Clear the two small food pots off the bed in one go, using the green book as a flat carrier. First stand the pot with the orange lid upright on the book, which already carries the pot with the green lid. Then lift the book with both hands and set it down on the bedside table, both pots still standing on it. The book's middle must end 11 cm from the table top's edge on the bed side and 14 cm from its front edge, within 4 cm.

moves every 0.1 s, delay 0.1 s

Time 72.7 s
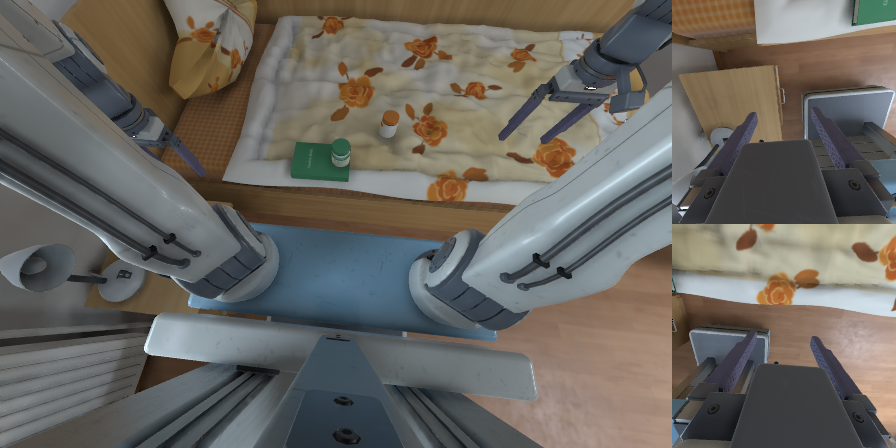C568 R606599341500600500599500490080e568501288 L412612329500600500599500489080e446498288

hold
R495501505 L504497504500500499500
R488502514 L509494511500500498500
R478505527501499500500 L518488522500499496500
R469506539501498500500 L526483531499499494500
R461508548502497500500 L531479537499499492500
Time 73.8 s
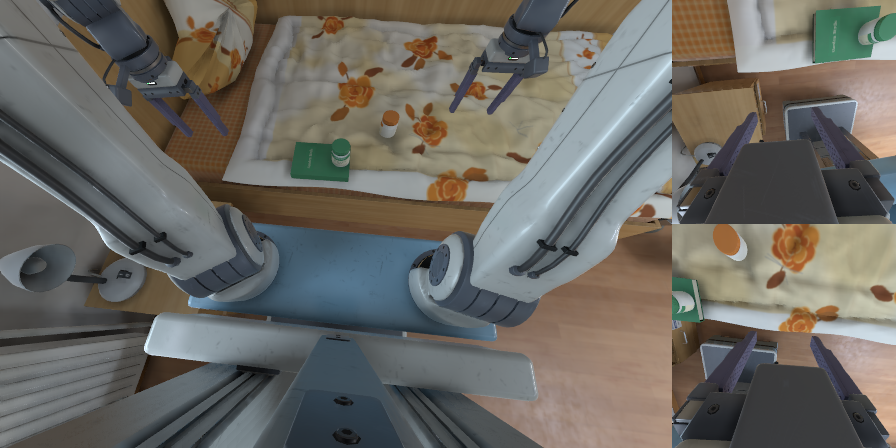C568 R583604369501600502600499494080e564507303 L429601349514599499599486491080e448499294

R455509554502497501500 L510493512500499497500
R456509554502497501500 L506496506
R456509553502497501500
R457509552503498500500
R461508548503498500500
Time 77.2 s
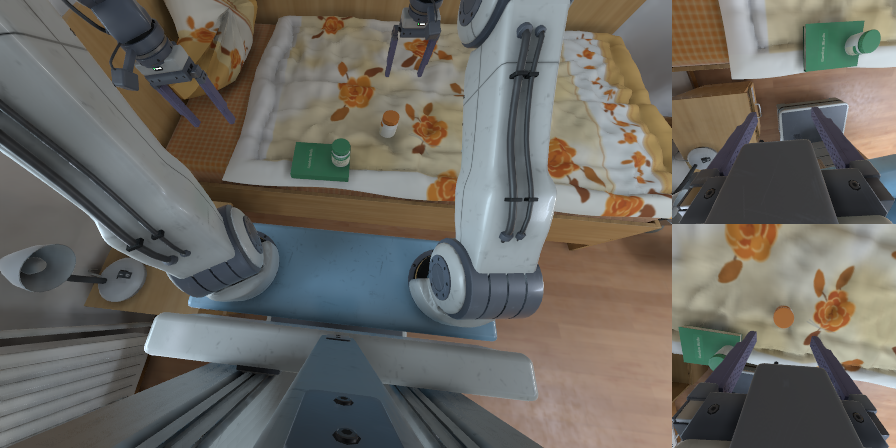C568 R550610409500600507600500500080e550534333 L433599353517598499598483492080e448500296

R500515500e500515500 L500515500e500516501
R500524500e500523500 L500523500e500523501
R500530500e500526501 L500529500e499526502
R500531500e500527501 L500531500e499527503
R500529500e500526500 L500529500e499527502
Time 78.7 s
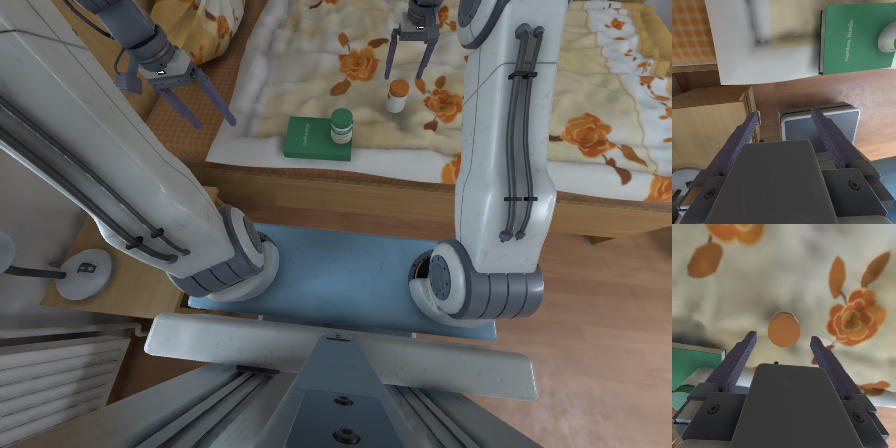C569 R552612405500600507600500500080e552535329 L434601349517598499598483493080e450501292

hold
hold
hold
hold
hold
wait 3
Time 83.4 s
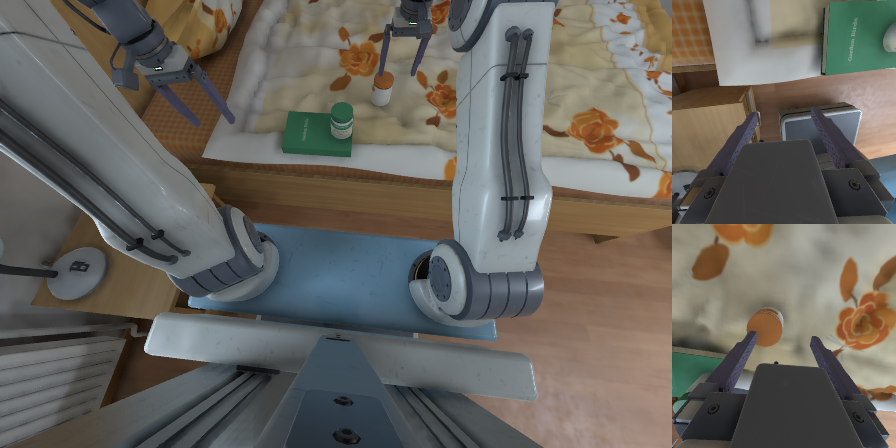C569 R541608409500600507600500500080e545534332 L431597351517598499598483493080e447498293

R480500504
R489500503
hold
hold
hold
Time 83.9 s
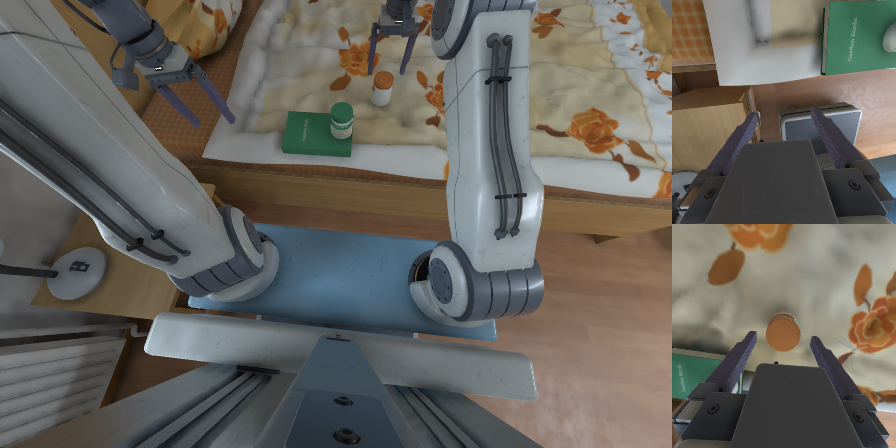C569 R536609410500600507600500500080e543536333 L431597351517598499598483493080e447498293

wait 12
R499507500
R499515500500499500500
R499522500
R499524501
R500524501
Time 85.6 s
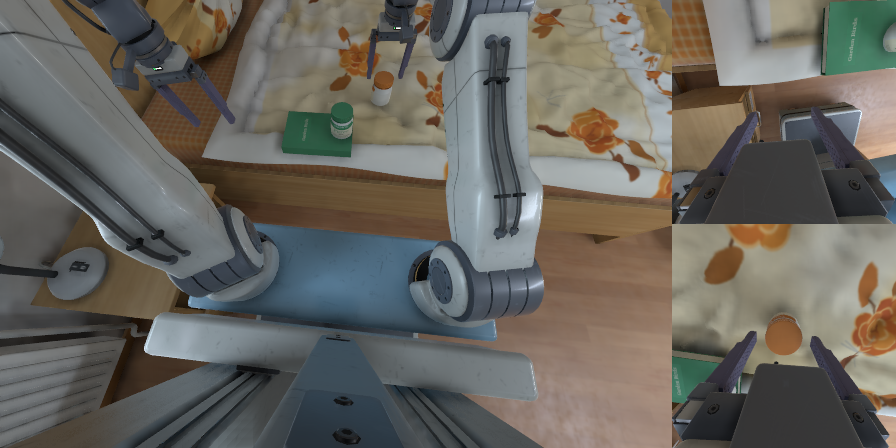C569 R536614410500600507600500501080e542538334 L431597351517598499598483493080e447498293

R500524501
R500524501
R500523501
R500516500
hold
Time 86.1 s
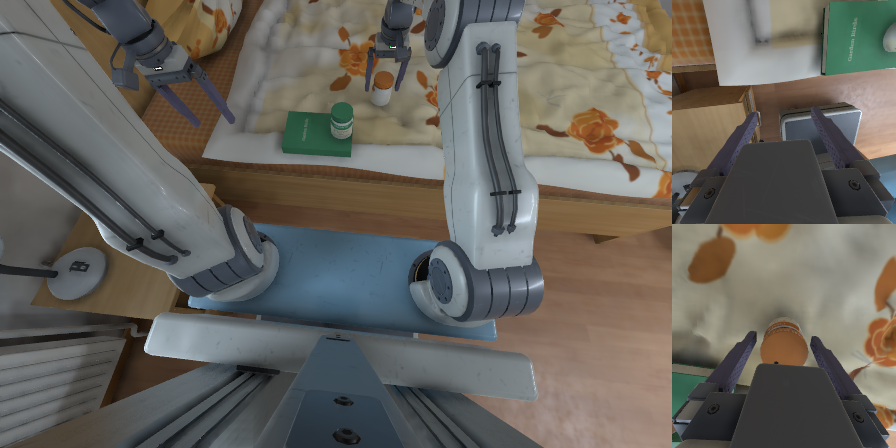C569 R536624410500600507600500501080e542542335 L431597351517598499598483493080e447498293

hold
R500500501500500500494
hold
R500500500500500500494
hold
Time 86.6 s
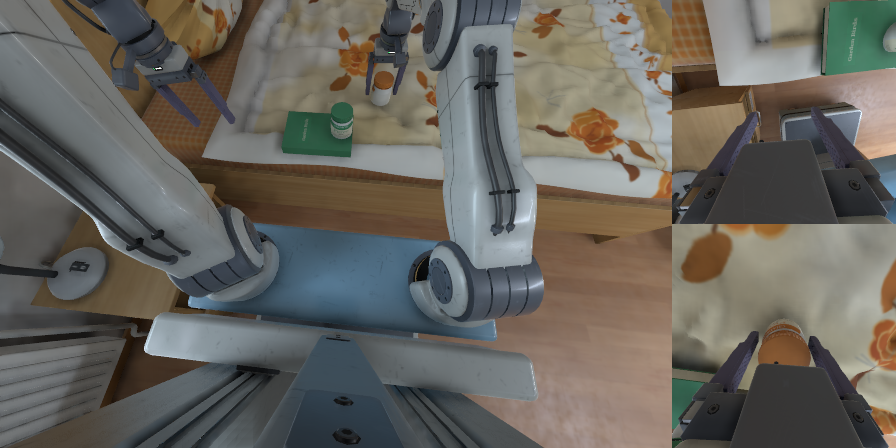C569 R536625410500600507600500501074e542542336 L431597351517598499598483493080e447498293

R500500500500500500494
hold
R500500500500500500494
hold
R500499500500500500494
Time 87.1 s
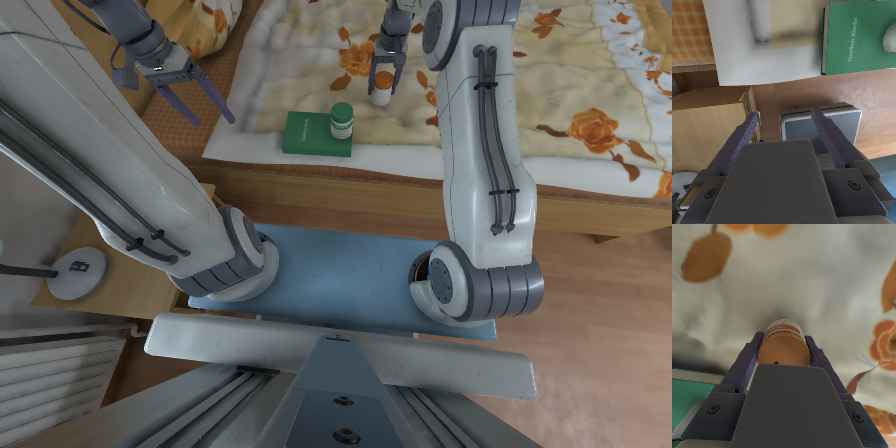C569 R536625410500600507600500501059e542542336 L431597351517598499598483493080e447498293

hold
hold
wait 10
R497490498
R492480496500501500500
R480469492500503500500
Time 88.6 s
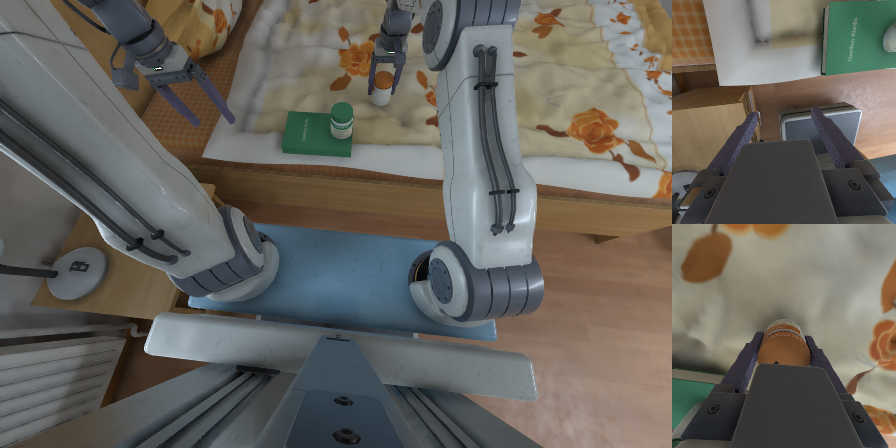C569 R536625410500600507600500501059e542542335 L431597351517598499598483493080e447498293

R469466487500505500500
R456471484500507500500
R448481481500508500500
R442492480500509500500
R440497479500510500500
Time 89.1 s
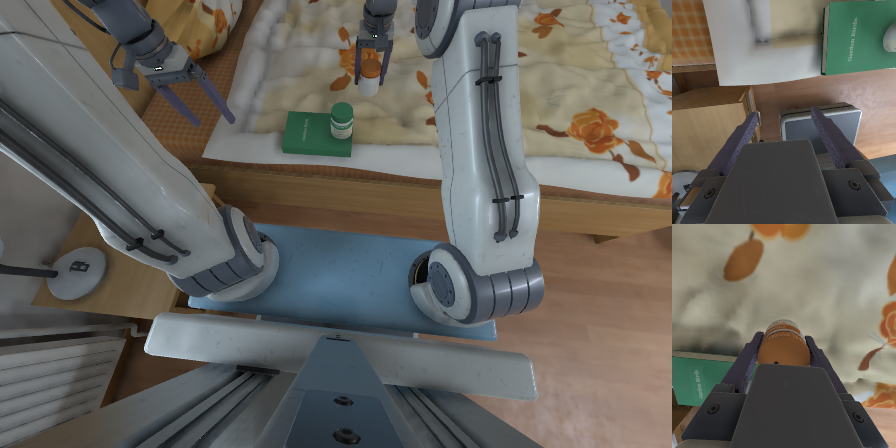C569 R519613404501600507600500492059e533533329 L431597351517598499598483493080e447498293

R441499476500510501500
R443500472500509501500
R446501466500509501500
R449501462499509500500
R452501460499509500500
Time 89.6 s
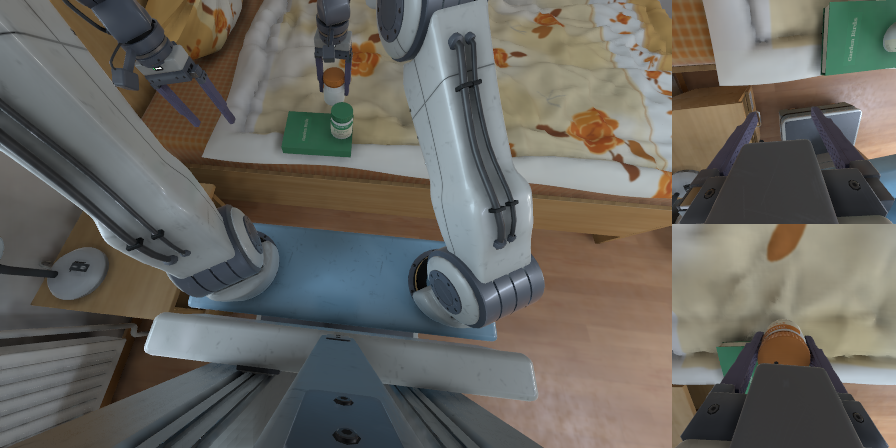C569 R497613394501600507598500480059e523530324 L431597351517598499598483493080e447498293

R455502460500509500500
R459501464500507500500
R465501468500506500500
R472500475
R479501481
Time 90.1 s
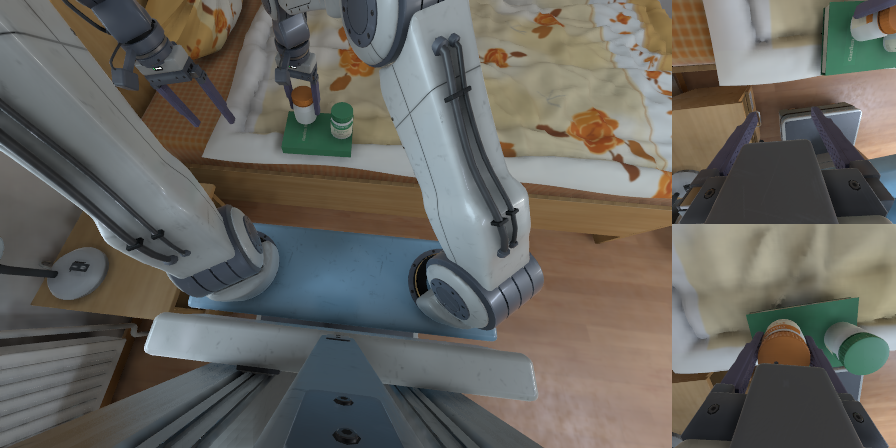C569 R478613378503600507595500468059e514526315 L431597351517598499598483493080e447498293

R488500488
R494500494
hold
hold
hold
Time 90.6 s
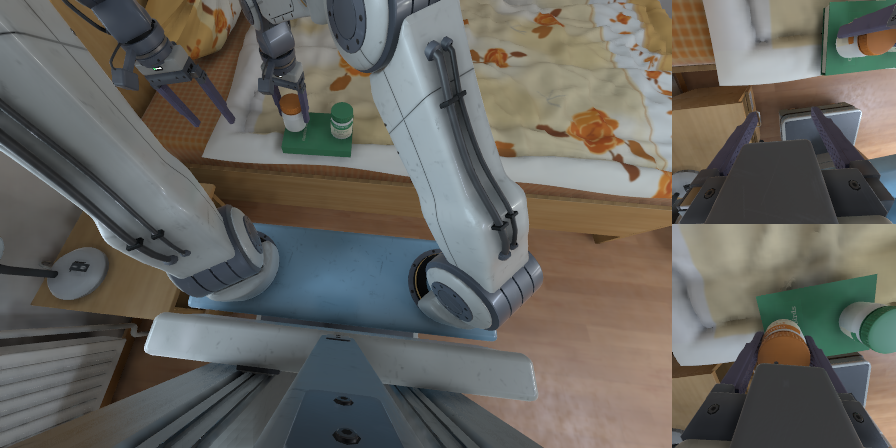C569 R472614373502600507594500467059e511525313 L431597351517598499598483493080e447498293

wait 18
R500505501500500500490
R500510502
R500513501
R500513501500500500521
hold
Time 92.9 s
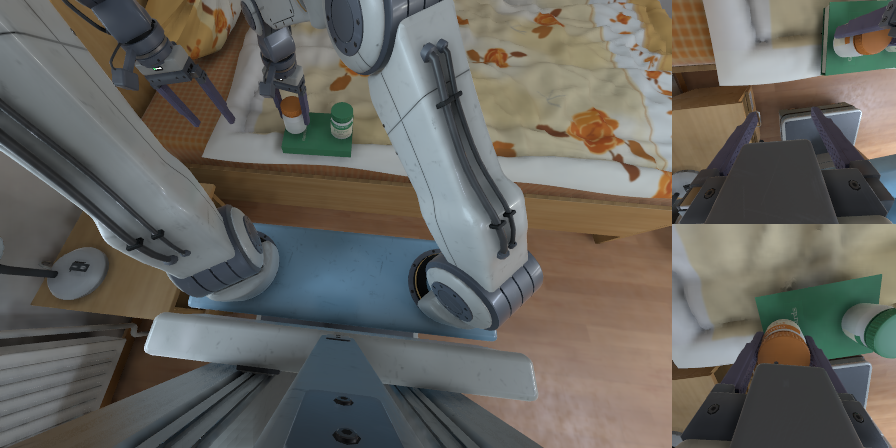C569 R472617373502600507594500467059e511526314 L431597351517598499598483493080e447498293

hold
hold
hold
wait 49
R500489500 L510499505
R500477500 L520499511
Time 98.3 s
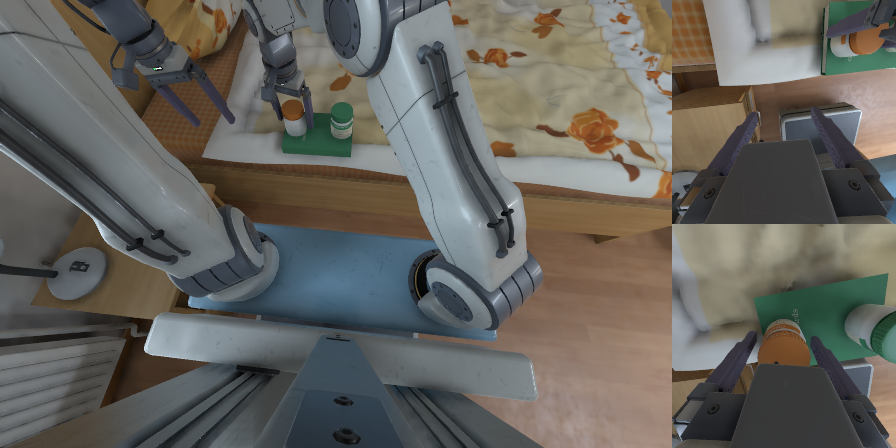C569 R472619373503600507594500467080e511527314 L431597351517598499598483493080e447498293

R500461500 L534499518
R501454500500500501500 L542500522
R510458500497500504500 L547500525
R521469501493500507500 L548499526
R529483501489500511500 L549499526
